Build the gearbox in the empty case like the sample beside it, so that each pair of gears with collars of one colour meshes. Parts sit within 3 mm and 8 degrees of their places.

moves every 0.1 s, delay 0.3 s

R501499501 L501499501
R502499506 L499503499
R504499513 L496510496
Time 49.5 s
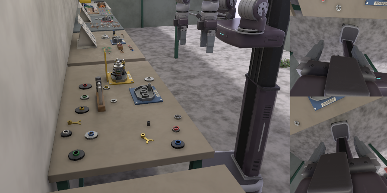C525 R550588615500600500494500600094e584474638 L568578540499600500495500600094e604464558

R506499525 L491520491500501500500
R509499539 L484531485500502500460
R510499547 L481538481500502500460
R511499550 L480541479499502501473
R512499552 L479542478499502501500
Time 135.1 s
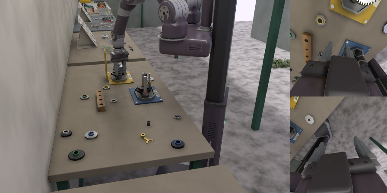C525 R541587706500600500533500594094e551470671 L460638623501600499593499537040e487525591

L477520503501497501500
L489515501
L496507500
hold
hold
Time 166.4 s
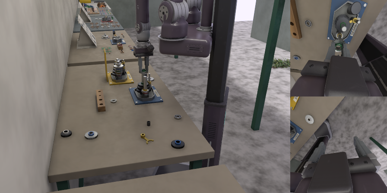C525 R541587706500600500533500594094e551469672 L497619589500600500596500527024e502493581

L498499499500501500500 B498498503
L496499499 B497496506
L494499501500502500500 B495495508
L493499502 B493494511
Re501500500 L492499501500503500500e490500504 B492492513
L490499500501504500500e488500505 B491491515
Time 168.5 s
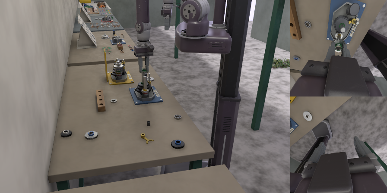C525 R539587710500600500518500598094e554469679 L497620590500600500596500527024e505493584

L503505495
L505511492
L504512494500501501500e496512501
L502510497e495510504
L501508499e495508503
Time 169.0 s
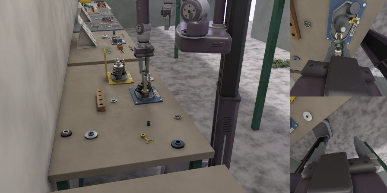C525 R539587711500600500518500598094e554469679 L498622589500600500596500527024e504494584

L501506499e497506502
L501505499e497505501
L501504498e497505501
L501504498e498505501
L501505499e498506502
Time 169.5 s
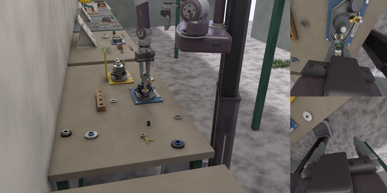C525 R539587711500600500518500598094e554469680 L498627588499600500597501526024e502500585

L501505499e498506502
L501505499e497506502
L500505499
L500505499
L501510499
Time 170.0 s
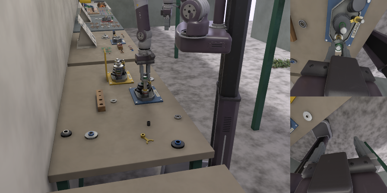C525 R539587711500600500518500598094e554469679 L499630588499600500597501526024e501503586

L501516499
L501521498
L501523498
L501517499
L501510499
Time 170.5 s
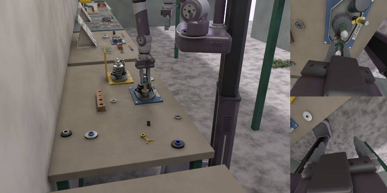C525 R539587711500600500518500598094e554469680 L498637588499600500597501526024e499509588

hold
hold
hold
hold
L500500499500500500510
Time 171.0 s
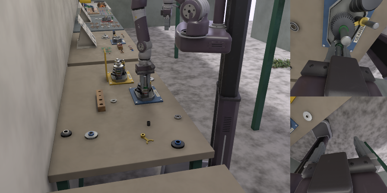C525 R539587710500600500518500598094e554469680 L499644588499600500597501526024e497517589

L500500499500500500509
hold
L501500499
L501495499
L501487499
L501474499
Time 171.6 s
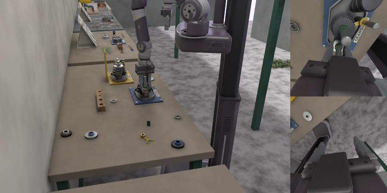C525 R539587711500600500518500598094e554469680 L498644588499600500597501526033e496517589

L501460499
L502459495500499500500
L502467490500498500500
L502481480500494499500
L502493465500490499500
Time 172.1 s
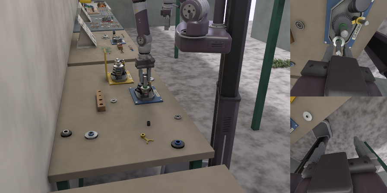C525 R539587711500600500518500598094e554469680 L498633588499600500597501526033e500506587

L503503453500486499496
L503511448500485500500
L504516446500484500500
L504519448499484500500
L504521448499485500500
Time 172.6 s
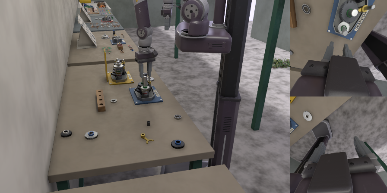C525 R539587711500600500518500598094e554469680 L499624574500600501592500539031e498497573

L504521448499485500500
L504522449499485500500
L504522448499484500500
L503522449499485500500
L503524451499485500500
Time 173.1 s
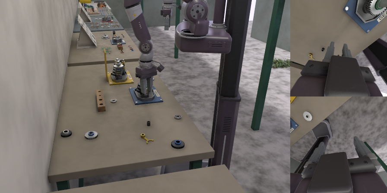C525 R539587710500600500518500598094e554469680 L501635545500600501577499564029e489509543

L503522460498488500500
L502518474498493500500
L501512488499496501500
hold
L501501500499500500500
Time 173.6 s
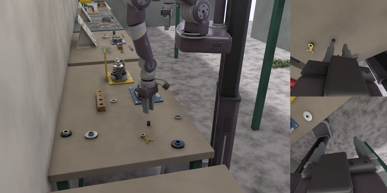C525 R539587710500600500518500598094e554469680 L502647519500600501557499582029e494521514

L500500500
hold
hold
L500504498
L500509496
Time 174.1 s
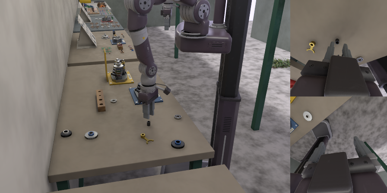C525 R539587710500600500518500598094e554469680 L503651516500600500554500584029e495524511

L500515497
L500518498
L501515499
L501509500
L500504500
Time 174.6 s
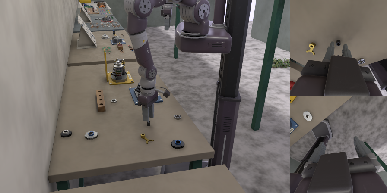C525 R539587710500600500518500598094e554469680 L502655515500600500554500584029e495528510

L501501500
L501500500
L501500500500500500471
hold
hold
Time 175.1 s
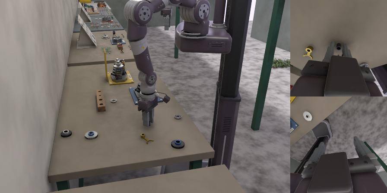C525 R539587710500600500518500598094e554469680 L502660515500600500554500584029e495533509

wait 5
L501499501
hold
hold
hold
L501492500
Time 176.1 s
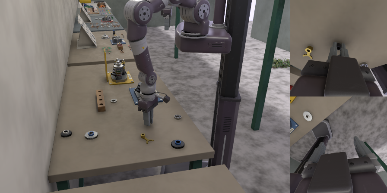C525 R539587710500600500518500598094e554469680 L502660515500600500554500584015e495534510

L501483501
L500474506
L499468513
L497467526
L496469537
Re500500499 L496472542e487474545
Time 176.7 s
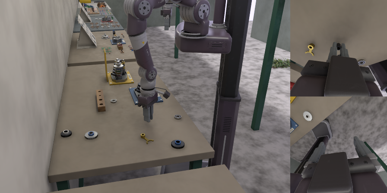C525 R539587710500600500518500598094e554469680 L502653516500600500554500584015e495527511

L497475545
L498478547
L498480547501500500500
L499481547
L501481548
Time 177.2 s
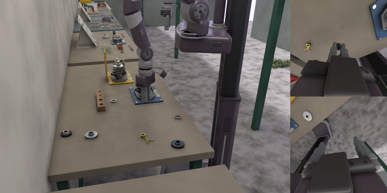C525 R539587710500600500518500598094e554469679 L499637536500600499554501584015e489511533

L502482548
L503482548
L503483547
L504483547
L506484547500500500500
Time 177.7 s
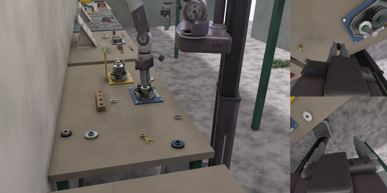C525 R539587710500600500518500598094e554469679 L498626562500600499554501584015e494500564

L506485548
Re499500500 L508488547e528492524
L508490547
L508496543
L508505535
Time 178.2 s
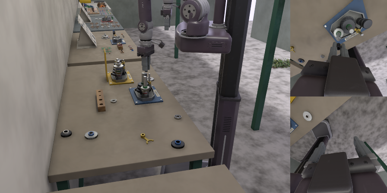C525 R539587711500600500518500598094e554469679 L501617590500600500554500584015e507491584

L506516521
L503524509
L501524502
L501518499
L501510499
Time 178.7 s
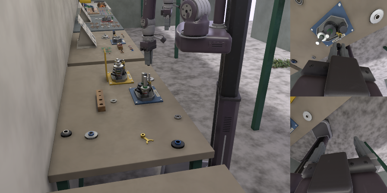C525 R539587711500600500518500598094e554469679 L505618610500600499554501584015e516494596

hold
hold
hold
hold
hold
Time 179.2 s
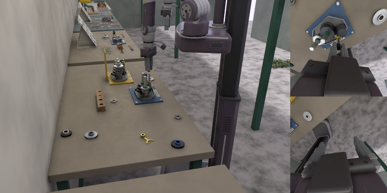C525 R539587710500600500518500598094e554469679 L505627611500600500554500584015e514501599

L500499498
hold
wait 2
L502504499
L503508498
L502508499
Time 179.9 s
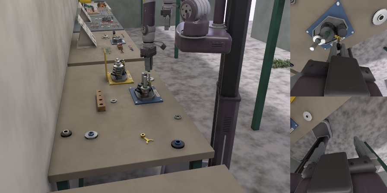C525 R539587710500600500518500598094e554469679 L505627611500600500554500584015e514501599

L501506499
L501505499
L501505499
L501505499
L501505499
